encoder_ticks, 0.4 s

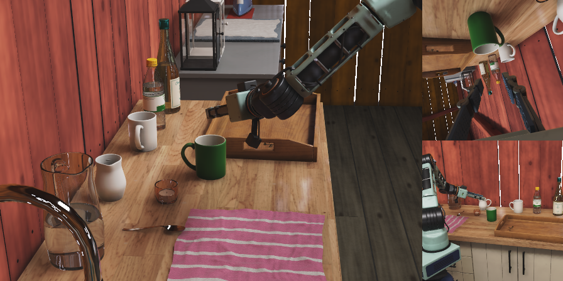R joints -57 45 -17 91 -72 58 -52, 633 245 196, 78 -50 -38, 54 84 -1, 46. Torso joints 420. Camera -139 1568 732, 48 -79 -37, -86 -51 -2
1398,2555,1851,3087,1225,2703,1453,46,420

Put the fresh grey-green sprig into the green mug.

done
